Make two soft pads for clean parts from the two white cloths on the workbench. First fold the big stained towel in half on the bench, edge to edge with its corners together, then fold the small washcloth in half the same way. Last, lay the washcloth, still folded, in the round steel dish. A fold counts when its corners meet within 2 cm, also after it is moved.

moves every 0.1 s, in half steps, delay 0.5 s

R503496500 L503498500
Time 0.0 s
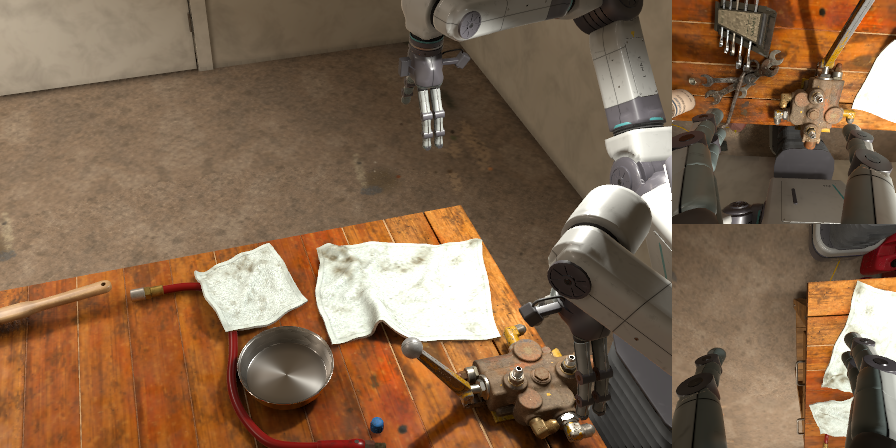C542 R536699547500600500527500404126t500425646i512574647m488574647e625658583 L572694404500600500473500596126t500575645i512426647m488426647e638667343

hold
R501496504499502501500
R499496511497508503500 L503498497
R497496518496512504500
R495498528494516505500e497522518
R494500535491522508500e498532528
R492502542490526509500e501536531
R489504547487530509500e501538531 L503496500
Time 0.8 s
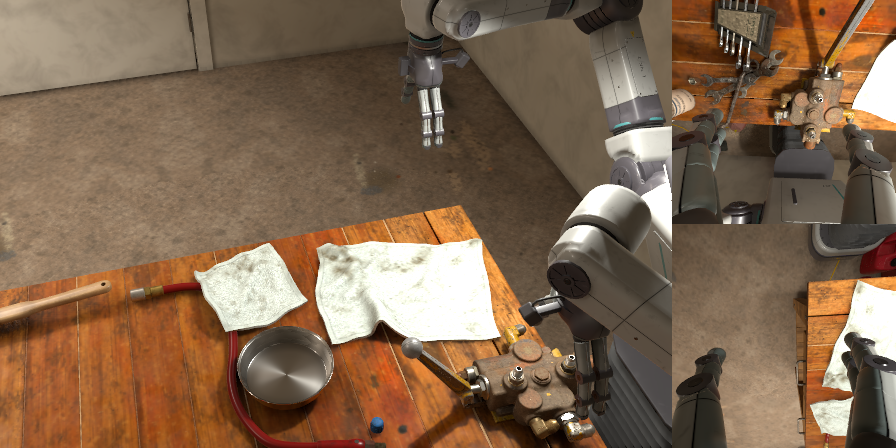C542 R536699547500600499526499403126t500425646i512574647m488574647e625658583 L572695404500600500473500596126t500575645i512426647m488426647e638667343

R487510552485532508500e498546534
R483516553483536507500e496554535
R479520551483538507500e494562535
R476526548480540507500e488570535
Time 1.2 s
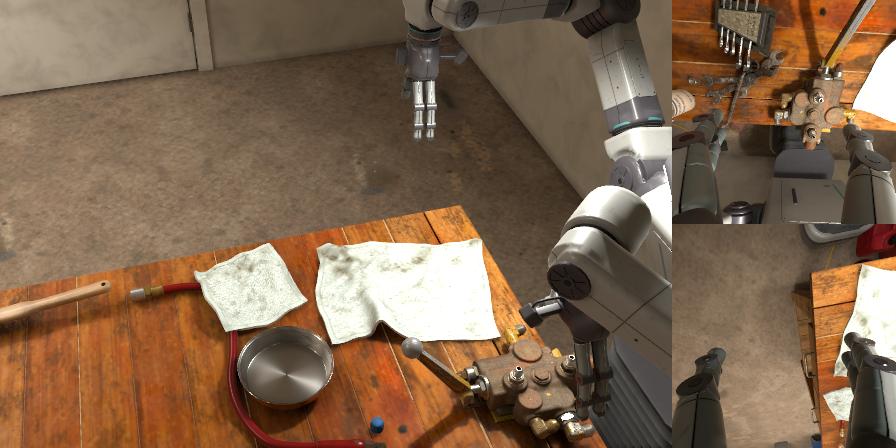C542 R534700554495600494513495401126t500425646i512574647m488574647e626662588 L572695404500600500473500596126t500575645i512426647m488426647e638667343

R472532544477542504500e484576533
R468538536476542503500e477580528
R462546526474542501500e469586522
R454550511472542498500e462590515
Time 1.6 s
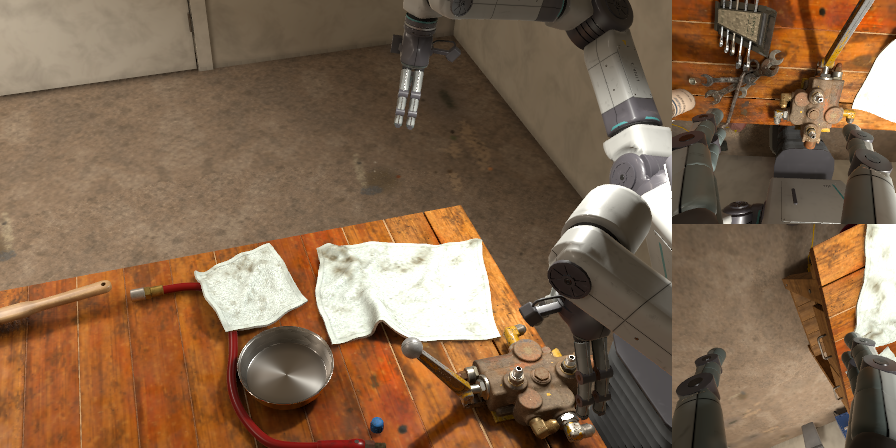C542 R530703565487598484489483402126t500425646i512574647m488574647e628673596 L572695404500600500473500596126t500575645i512426647m488426647e638667343

R448552493470542497500e450594507
R452552473468536491500e443594499
R459550448467530484500
R462546424466524477500e419588475
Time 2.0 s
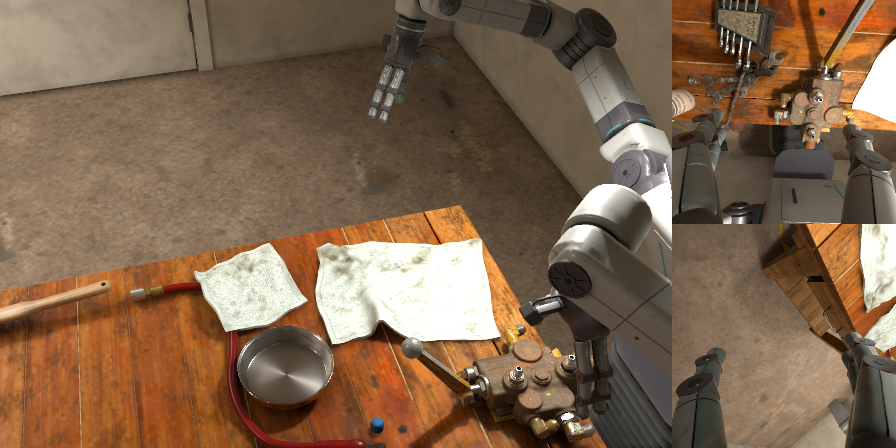C542 R523711573478594473462466414126t500425646i512574647m488574647e625689603 L572694404500600500473500596126t500575645i512426647m488426647e638667343

R462540403469520471500e410582462
R462526384472514471500e404572449
R465512368478512472500e402558437
R468500365485510471500e404538430
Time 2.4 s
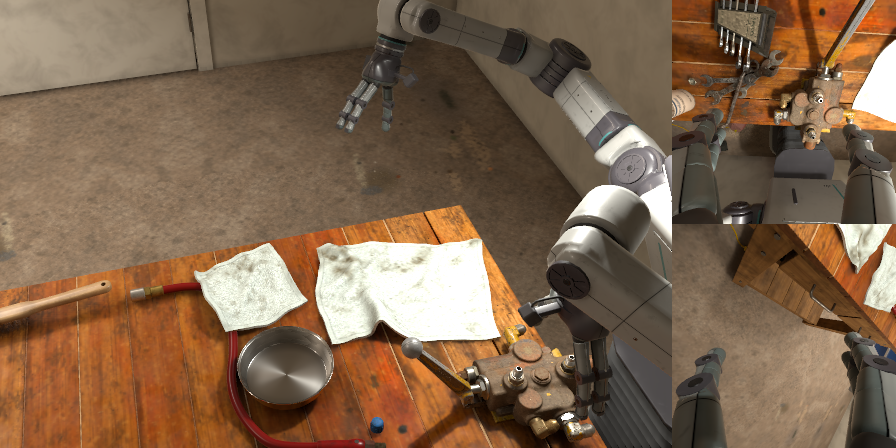C542 R511722570473587459438452438126t500425646i512574647m488574647e617707605 L572694404500600500473500596126t500575645i512426647m488426647e638667343

R470492391496510477500e413514432
R468486427507510481500e426494437
R469486447512510484500e437478441
R476494431517508483500e439472437
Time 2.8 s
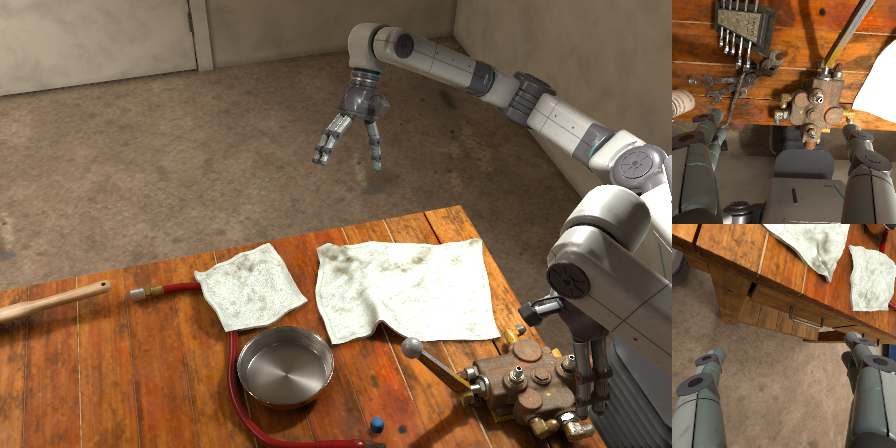C542 R503730549484581444421455458126t500425646i512574647m488574647e601722599 L572694404500600500473500596126t500575645i512426647m488426647e638667343

R483502400517506480500e438468427
R490504383520506480500e437462420
R496496386522506483500e444452419
R500490401525508486500e454450421
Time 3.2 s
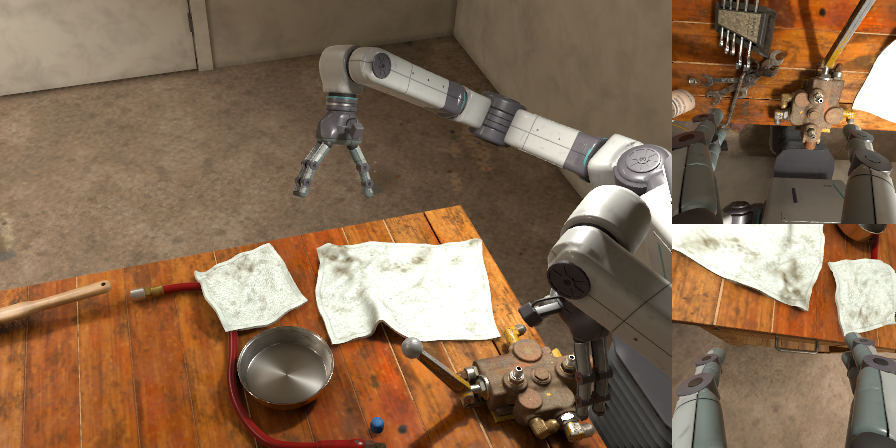C542 R496729528494583444412470464126t500425646i512574647m488574647e584726586 L572695404500600500473500596126t500575645i512426647m488426647e638667343

R502484415525510492500e462448424
R505480424526510496500e468446424
R505476437526512499500e479446431
R505474448526512499500e486446433
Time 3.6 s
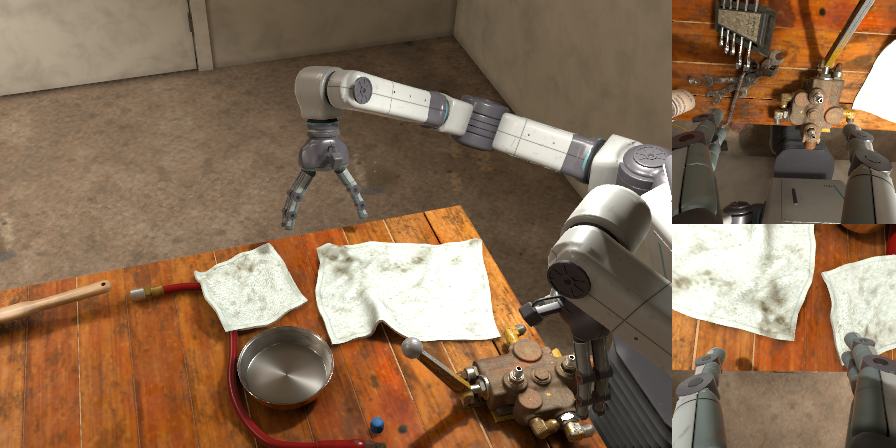C542 R492730508505590456407488465126t500425646i512574647m488574647e572719572 L572695404500600500473500596126t500575645i512426647m488426647e638667343

R504472456524514503500e488450438
R503474468522514504500e495456446
R502474475521512506500e497458449
R501470480517510507500e498466456
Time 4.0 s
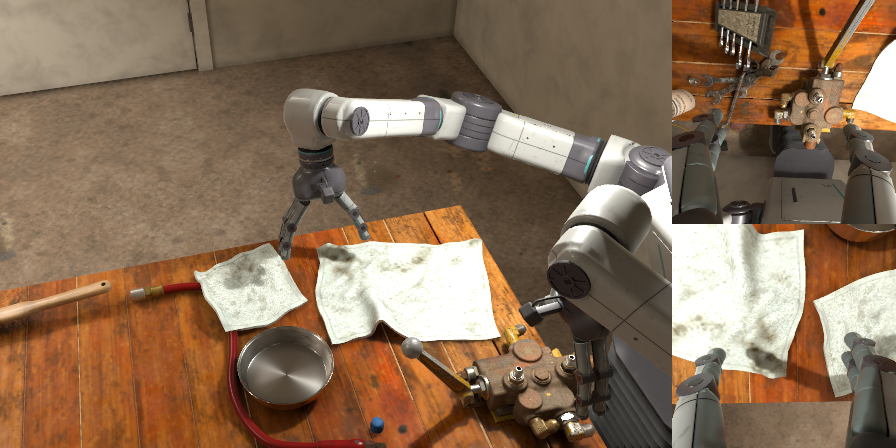C542 R492727491508596473404500471126t500425646i512574647m488574647e564708557 L572694404500600500473500596126t500575645i512426647m488426647e638667343

R504478486514510506500e499478466
R502482490511508504500e501480467
R502480493508506503500
R506486498
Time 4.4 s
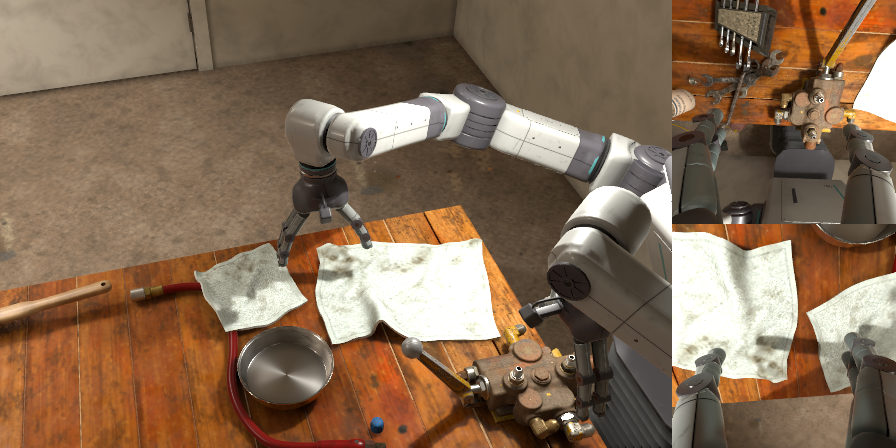C542 R492722483505599489402503481126t500425646i512574647m488574647e563697546 L572695403500600500473500596126t500575645i512426647m488426647e638667343

hold
hold
hold
hold
